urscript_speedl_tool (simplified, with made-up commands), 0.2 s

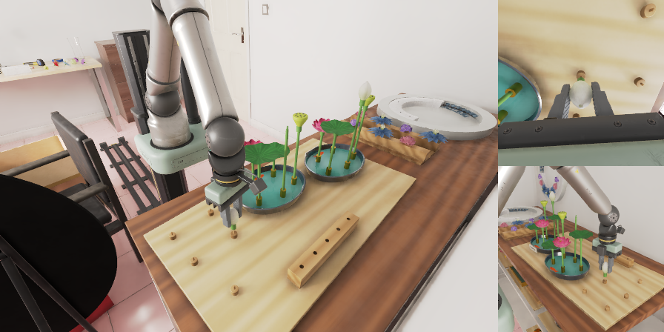R -53 448 431, 0 100 0, -61 0 -79, 31. Camera 532, -1 56 83, 100 3 0

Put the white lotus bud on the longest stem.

speedl(in_tool([0.003, -0.009, -0.202, 0.00, 0.00, 0.00]), a=5)
rq_move(185)
